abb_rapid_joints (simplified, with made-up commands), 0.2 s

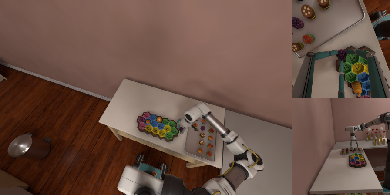R joints 67 45 -72 107 -107 95 119, 456 -138 76, 0 -1 -100, -50 87 0, 31, tips 0 -20 199, 20 12 199, -20 12 199. Torso joints 377. Base. Camera 62 15 1087, 48 19 -85, 35 -94 -1
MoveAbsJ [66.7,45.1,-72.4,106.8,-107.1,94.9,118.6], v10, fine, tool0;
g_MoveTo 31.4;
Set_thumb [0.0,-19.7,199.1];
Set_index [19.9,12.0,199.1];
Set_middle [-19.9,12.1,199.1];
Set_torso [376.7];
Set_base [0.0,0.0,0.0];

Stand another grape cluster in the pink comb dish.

MoveAbsJ [67.4,36.4,-73.2,107.1,-108.0,97.9,126.8], v300, fine, tool0;
g_MoveTo 16.8;
Set_thumb [0.0,-15.7,197.7];
Set_index [14.3,8.4,197.5];
Set_middle [-14.7,8.2,197.4];
Set_base [0.0,0.1,0.0];
